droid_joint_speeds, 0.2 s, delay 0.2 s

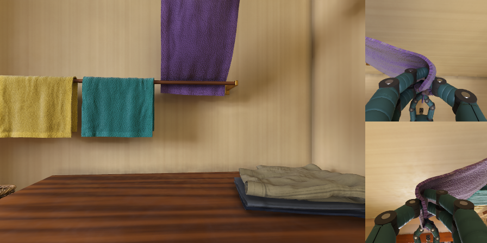R joints 127 78 -52 77 -72 42 -3, 658 -202 1422, 78 63 -1, -1 -1 -100, 0, tips 0 -7 146, 12 5 147, -12 4 147. L joints 118 34 -11 78 -128 66 11, 653 -3 1429, 74 -67 2, -2 0 100, 0, tips 0 7 146, 12 -5 147, -12 -5 148. Torso joints 395. Base. Head -4 0. Camera 187 -6 993, 100 -7 0, -7 -100 0

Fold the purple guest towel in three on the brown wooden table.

[0.16, -0.10, 0.07, -0.19, -0.02, 0.08, -0.10, 1.00, 0.000, 0.000, 0.000, 0.000, 0.000, 0.000, 0.000, 0.000, 0.000, 0.25, 0.01, -0.03, -0.22, 0.01, -0.01, -0.07, 1.00, 0.000, 0.000, 0.000, 0.000, 0.000, 0.000, 0.000, 0.000, 0.000, 0.000, 0.000, 0.000, 0.00, 0.00, 0.00]
